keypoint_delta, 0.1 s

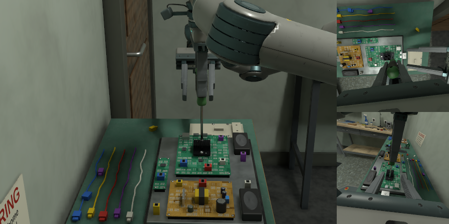R 69 484 1268, -6 47 -88, -100 0 6, 60. L 73 440 1197, 0 100 0, -3 0 100, 33. Base. Camera 629, -1 39 92, 100 2 0

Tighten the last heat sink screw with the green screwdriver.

R500500500 L500502501528500479473499516 B500500500
